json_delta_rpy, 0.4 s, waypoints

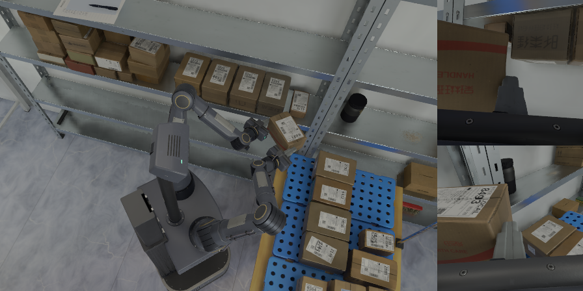R 571 -51 1178, 96 12 -24, 11 -99 -4, 0. L 553 137 1181, 89 30 -34, -32 95 1, 0. Base. Camera -133 -525 2583, 26 41 -87, 87 -50 2

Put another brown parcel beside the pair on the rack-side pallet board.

{"right": {"position": {"x": 20.5, "y": -11.0, "z": -64.1}, "rotation": {"roll": 0.3, "pitch": -0.2, "yaw": -14.1}}, "left": {"position": {"x": 68.7, "y": -29.4, "z": -64.3}, "rotation": {"roll": -0.4, "pitch": -0.4, "yaw": -17.1}}}
